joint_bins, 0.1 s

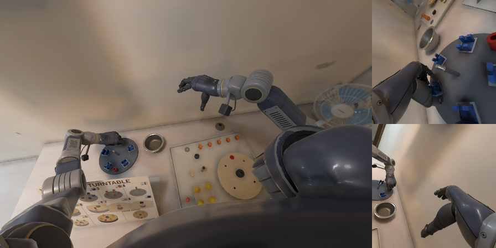R joints 79 63 -75 129 73 -56 3, 432 -149 421, 32 27 -91, 70 58 42, 96, tips 15 -12 123, 21 106 124, 4 106 125, -13 107 122, -28 104 102. L joints 31 48 -30 21 65 -77 -134, 548 297 39, 24 -5 -97, 9 100 -3, 37, tips 15 -11 124, 15 -83 126, 6 -44 74, -10 -40 65, -22 -40 59. Torso joints 689. Base. Head -17 57. Camera 100 -21 786, 52 -16 -84, -30 -95 0

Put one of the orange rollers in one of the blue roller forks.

128 128 128 128 128 128 128 255 128 128 128 128 128 128 128 128 128 128 128 128 128 128 128 129 127 128 131 127 127 130 100 128 128 128 128 128 128 128 128 128 128 128 128 129 129 129 128 128 128 128 128 128
